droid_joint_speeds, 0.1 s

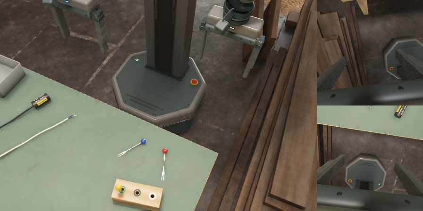R joints 94 16 -87 106 -86 93 -89, 523 15 176, 0 0 -100, 0 -100 0, 128. L joints -23 116 14 132 101 -66 48, 412 413 163, 0 0 -100, 0 -100 0, 128. Torso joints 723. Camera 992 500 772, -50 -25 -83, -45 89 0

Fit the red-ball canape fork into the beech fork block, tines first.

[0.01, 0.00, 0.00, -0.02, 0.02, 0.00, -0.01, 0.00, 0.01, 0.01, -0.01, -0.01, 0.01, 0.00, -0.01, 0.00, -0.089]
